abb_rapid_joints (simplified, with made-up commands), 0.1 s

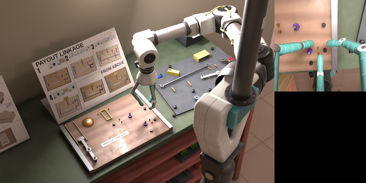R joints 73 48 -85 108 -106 86 21, 449 -149 102, 3 -2 -100, -77 -63 -1, 32, tips 0 -22 200, 19 11 199, -19 11 199. Torso joints 469. Base. Camera -371 800 1395, 49 -53 -70, -76 -65 -4
MoveAbsJ [72.9,47.7,-84.9,108.0,-105.6,86.3,21.0], v10, fine, tool0;
g_MoveTo 31.8;
Set_thumb [0.0,-22.5,199.6];
Set_index [19.4,11.0,199.3];
Set_middle [-19.1,11.1,199.3];
Set_torso [469.1];
Set_base [0.0,0.0,0.0];

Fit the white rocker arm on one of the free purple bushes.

MoveAbsJ [70.9,59.8,-83.3,111.1,-104.3,84.6,25.2], v500, fine, tool0;
g_MoveTo 31.6;
Set_thumb [0.0,-22.7,199.6];
Set_index [19.1,10.7,200.0];
Set_middle [-19.0,11.5,200.0];
Set_base [0.0,-0.1,0.0];
